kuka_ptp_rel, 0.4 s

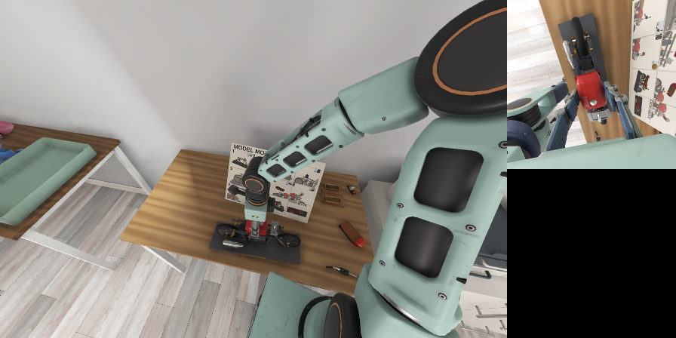R joints -1 33 55 134 -48 36 -9, 246 257 189, 0 0 -100, 97 23 0, 54. Torso joints 451. Base. Camera -8 165 804, 60 25 -76, 38 -92 0

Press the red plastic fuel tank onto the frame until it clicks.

PTP_REL {A1 -0.21, A2 0.72, A3 -1.96, A4 0.55, A5 -1.91, A6 -1.37, A7 0.36}
GRIP(43.2)
